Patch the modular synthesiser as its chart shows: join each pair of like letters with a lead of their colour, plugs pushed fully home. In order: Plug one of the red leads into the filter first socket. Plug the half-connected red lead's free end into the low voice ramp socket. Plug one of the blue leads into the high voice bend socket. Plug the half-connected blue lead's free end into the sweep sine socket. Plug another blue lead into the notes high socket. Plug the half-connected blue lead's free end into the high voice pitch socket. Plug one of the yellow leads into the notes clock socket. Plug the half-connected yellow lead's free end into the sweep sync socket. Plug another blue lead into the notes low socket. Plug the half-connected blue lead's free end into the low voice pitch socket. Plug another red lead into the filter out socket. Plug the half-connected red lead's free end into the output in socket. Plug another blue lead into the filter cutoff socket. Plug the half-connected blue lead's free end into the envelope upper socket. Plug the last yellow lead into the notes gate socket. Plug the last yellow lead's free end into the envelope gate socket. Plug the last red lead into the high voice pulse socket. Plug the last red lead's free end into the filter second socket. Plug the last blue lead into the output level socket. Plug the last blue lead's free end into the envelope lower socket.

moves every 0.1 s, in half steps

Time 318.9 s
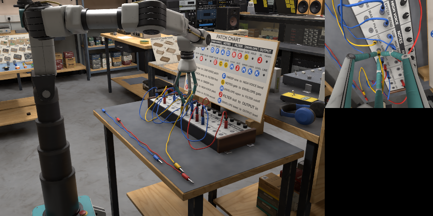C520 R526618606500600500593500463011t500489700i511506699m489507699e488517530

R495498498t500506500i496498500m504497500
R495508498t500506500i496498500m504497500
R496520500t500506500i496498500m504498500
R497530499t500500499i500499500m504498500
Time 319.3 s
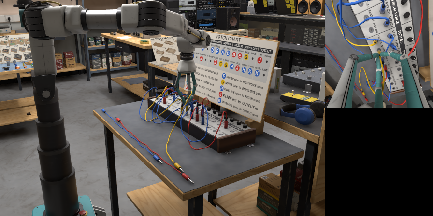C520 R526620606500600501593500463004t500495700i509505700m492504700e488518530

R498536501t500505498i494496498m506497498e502516510
R497542499t500509497i489494496m511495496
R497546499
R499536498
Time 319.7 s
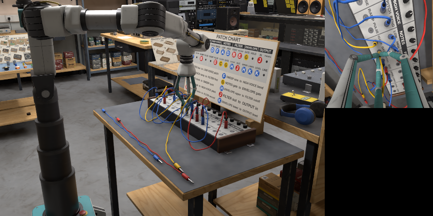C520 R525623607500600501593500463003t500495699i508504699m491503699e489519531

hold
hold
Rt500510496i488494495m513494495
R499514498t500511496i486493495m515493495
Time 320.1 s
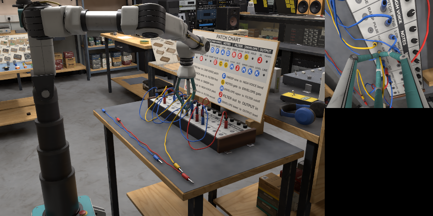C520 R525626606500600501593500463003t500496699i508504699m491503699e489520532

Rt500512495i485492494m516492494
hold
hold
hold
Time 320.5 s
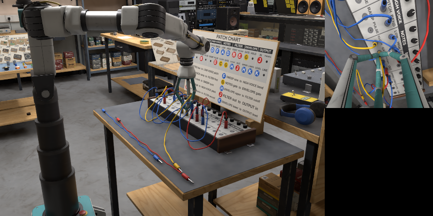C520 R525626606500600501593500463002t500496699i508504699m491503699e489520532

hold
hold
hold
R499508498t500512496
R499504498t500505497i491496496m510496496
